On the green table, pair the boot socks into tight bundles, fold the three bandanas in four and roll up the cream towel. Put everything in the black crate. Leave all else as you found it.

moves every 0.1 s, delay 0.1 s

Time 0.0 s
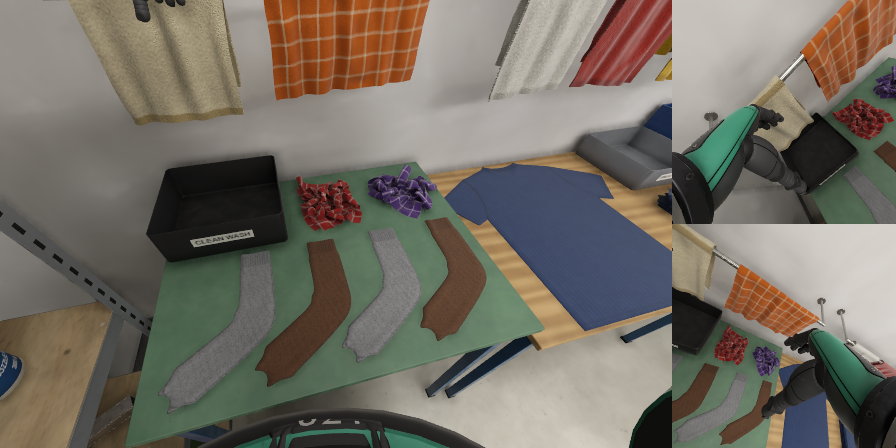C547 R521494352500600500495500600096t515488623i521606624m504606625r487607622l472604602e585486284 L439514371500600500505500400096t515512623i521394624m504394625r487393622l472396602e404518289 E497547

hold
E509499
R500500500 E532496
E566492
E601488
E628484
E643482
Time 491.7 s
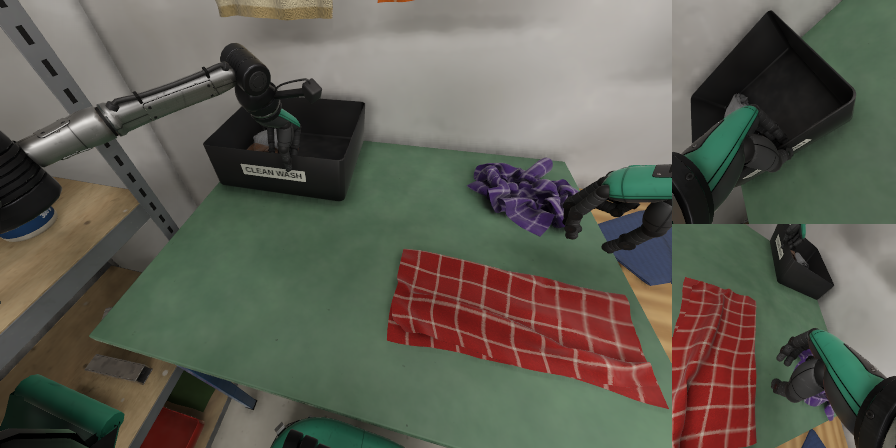C548 R591577313500600499429501571028t515525624i524569626m507568625r490540566l479539560e625544217 L472587377495598479476478405000t515462624i517450624m504449624r488450622l472450609e407537304 E517541

Lt502473487r501505497 B465474500
B459469500
B457468500
Li503516493r500502499 B458468500
B461471500
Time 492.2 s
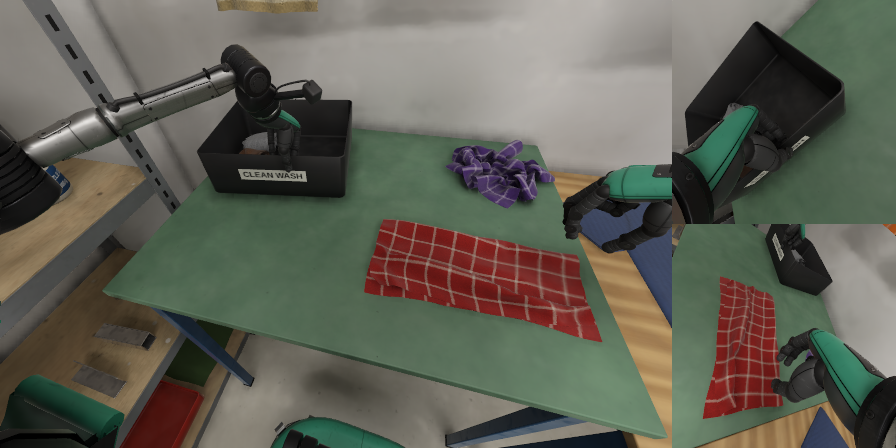C547 R591577313500600500430500571028t515525624i524569626m507568625r490540566l479539560e623544220 L472587377495598479476478405000t515461623i517448624m504449624r488452620l472450609e405538307 E517541

B466475500
Lt502474488i503518492m501506497 B473481499
B483487499
hold
Li501517492
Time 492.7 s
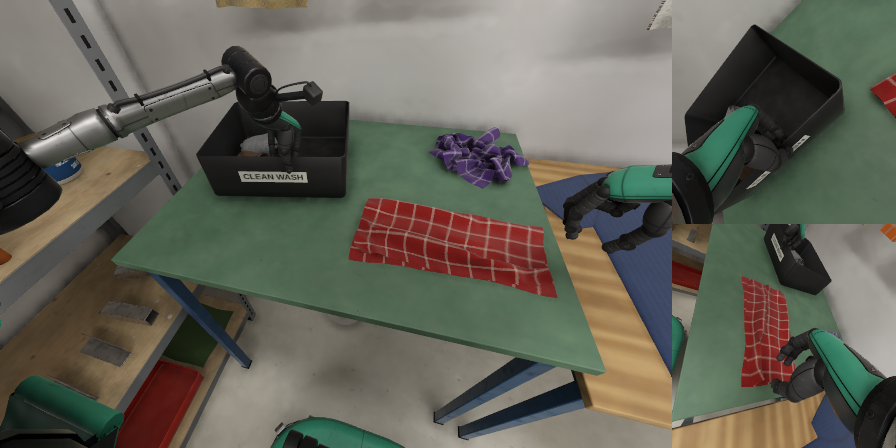C547 R591577313500600501430500571028t515525624i524569626m507568625r490540566l479539560e624545219 L472587377495598479477479405000t516461623i519448625m504450624r488453620l472450609e406538306 E517541

hold
Lt500473487i500515492r500499500
Li499514493m500504498r500499501
Li498513494r500501500
hold
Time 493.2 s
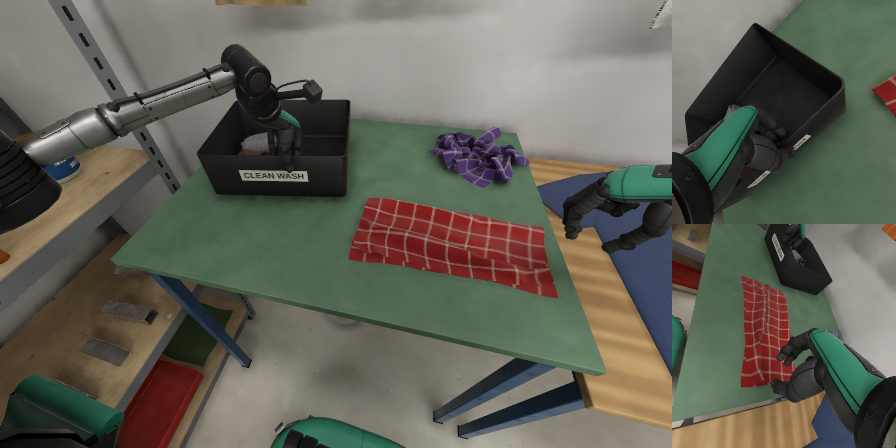C547 R591577313500600500430500571028t515525624i524569626m507568625r490540566l479539560e625544218 L472587377495598479477478405000t517461623i520448624m504450623r488452621l472450609e406538305 E517541

Li501517492
Lt499474488i499516493
hold
L500500500i501517492
L499500498
L498500494
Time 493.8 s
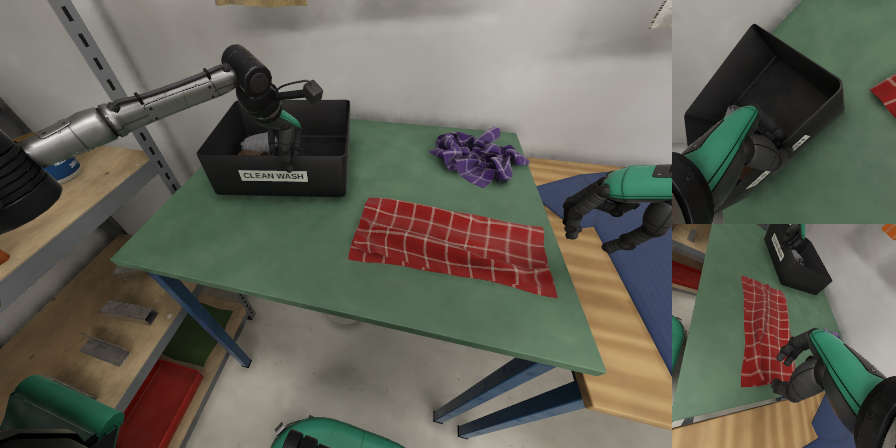C547 R591577313500600500430500571028t515525624i524569626m507568625r490540566l479539560e624544217 L472587377495598479476478405000t515461623i517448625m504450624r488453621l472450609e406538305 E517541

L497500488i502518491
L497500481
L496500476
L496500473t499474487i499514493
L495500472i498513494
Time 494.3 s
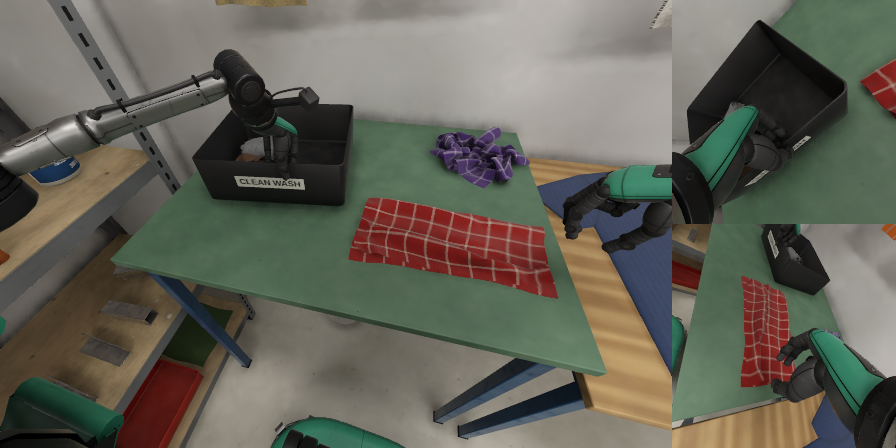C547 R591577313500600500430500571028t515525624i524569626m507568625r490540566l479539560e625544217 L470587369495598479477479405000t516462624i521449624m504450624r488452621l472450609e402537301 E517541

L495500471
L495500471i500515493r501503499
L495500472i501517492
L495500472
L495500472
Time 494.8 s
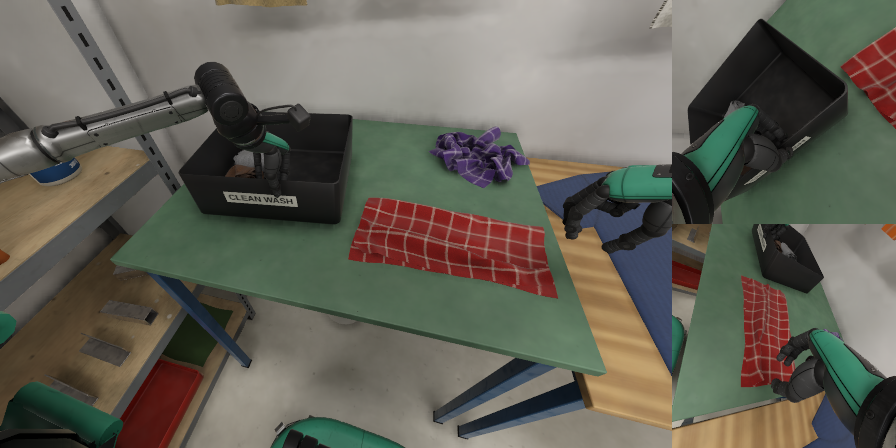C547 R591577313500600500430500571028t515525624i524569626m507568625r490540566l479539560e625544217 L468587354495598479476479405000t515461623i520448625m504449624r488451621l472450609e394537294 E517541

L495500471i499514494
L495500472
L495500472
L495500472
L495500473
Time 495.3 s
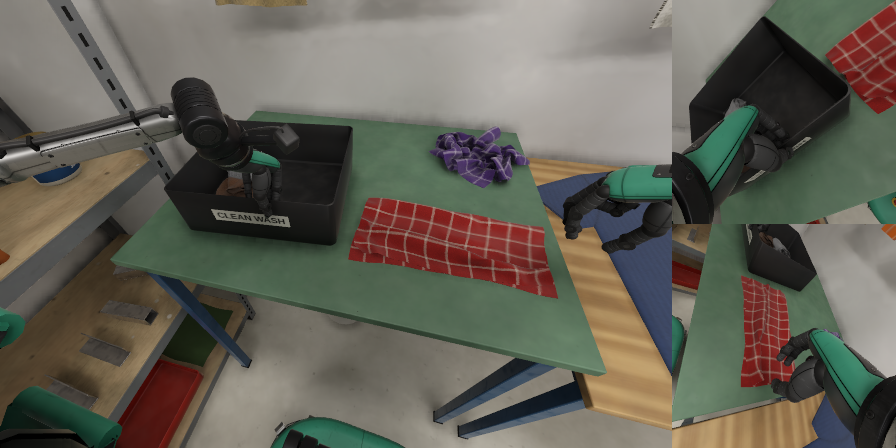C547 R591577313500600500430500571028t515525624i524569626m507568625r490540566l479539560e625544217 L466586340495598479476479405000t515462623i521448625m504449624r488451621l472450609e387535286 E517541

L496500475
L497500479
L497500484
L498500490
hold
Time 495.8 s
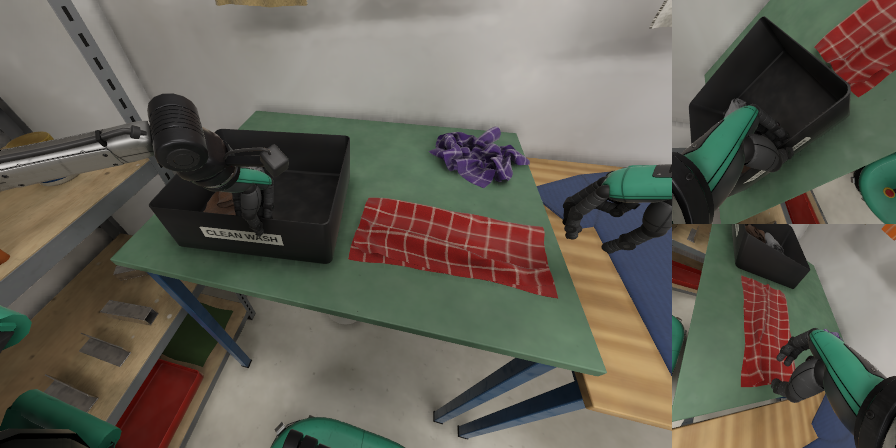C547 R591577313500600500430500571028t515525624i524569626m507568625r490540566l479539560e625544217 L464586330495598479476478405000t515462623i521448625m504449624r488451621l472450609e383533279 E517541

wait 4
Lt499485495i500508497m500503499r500502499
Lt500499500i500501500m500501500r500501500
Lt500501500i500499500m500499500r500499500l500499500
Lt500501500i499498500m500498500r500498500l500498500
Lt500501499i500498500m500497500r500497500l500497500
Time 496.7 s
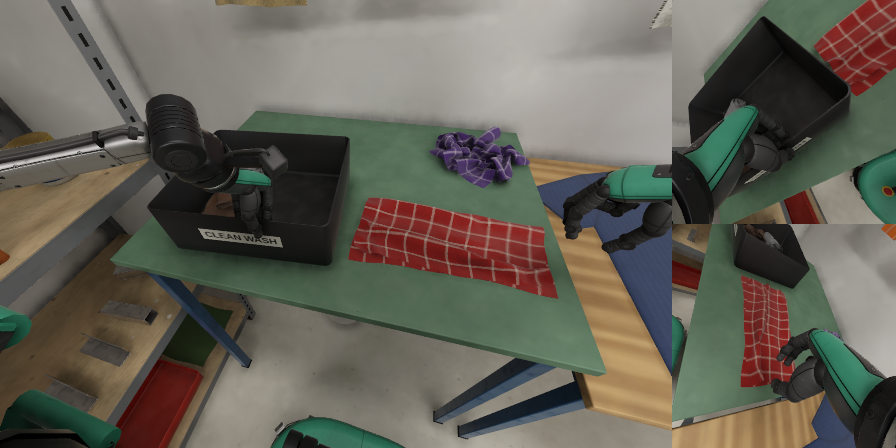C547 R591577313500600500430500571028t515525624i524569626m507568625r490540566l479539560e624544217 L464586329495598479476478405001t516464624i521447625m504449624r488451622l472449609e383533279 E517541

Lt500502499i500497500m500497500r500497500l500496500
Lt500507500i500490500m500490501r500492499l500489500
Lt499513501i500485500m500485501r500480501l500485500
Lt499512501i500485500m500485501r500483500l500484500
Lr500487500
